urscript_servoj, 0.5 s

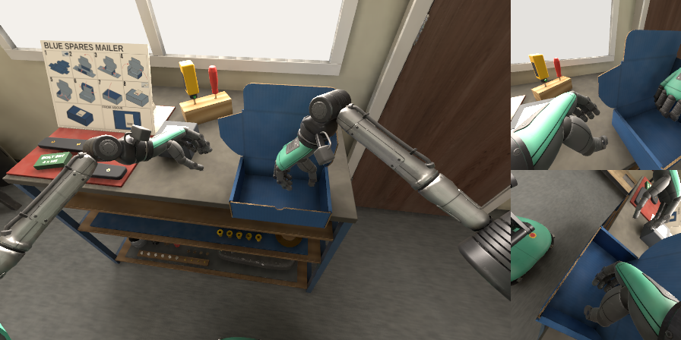R joints 61 20 -56 82 63 -89 -40, 506 -42 851, 0 -36 -93, 3 93 -36, 41, tips 15 18 124, 21 75 125, 4 75 125, -12 76 122, -28 77 109. L joints 13 45 -7 105 74 -47 13, 532 214 888, 10 -63 -77, -98 7 -18, 42, tips 15 -18 125, 21 -75 126, 4 -75 125, -13 -76 122, -27 -78 109. Torso joints 253. Base. Head 8 41. Camera 132 12 1305, 66 10 -74, 14 -99 -2
servoj([1.0653, 0.3428, -0.9843, 1.4252, 1.1056, -1.5547, -0.6951]) # right
rq_move(145) # right
set_thumb([0.015, 0.018, 0.124]) # right
set_index([0.021, 0.075, 0.125]) # right
set_middle([0.004, 0.075, 0.125]) # right
set_ring([-0.012, 0.076, 0.122]) # right
set_little([-0.028, 0.077, 0.109]) # right
servoj([0.2234, 0.7821, -0.1307, 1.8288, 1.2908, -0.8278, 0.2296]) # left
rq_move(144) # left
set_thumb([0.015, -0.018, 0.125]) # left
set_index([0.021, -0.075, 0.126]) # left
set_middle([0.004, -0.075, 0.125]) # left
set_ring([-0.013, -0.076, 0.122]) # left
set_little([-0.027, -0.078, 0.109]) # left
set_torso([0.253])
set_base([0.000, 0.000, 0.0000])
set_head([0.1394, 0.7202])

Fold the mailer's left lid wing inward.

servoj([1.0610, 0.2332, -1.0326, 1.1344, 1.0607, -1.4195, -0.8891]) # right
rq_move(144) # right
set_little([-0.028, 0.078, 0.109]) # right
servoj([0.4063, 0.6213, -0.2581, 1.6582, 1.1925, -0.7846, 0.3096]) # left
set_thumb([0.015, -0.019, 0.125]) # left
set_base([0.000, 0.000, 0.0001])
set_head([0.1385, 0.7179])
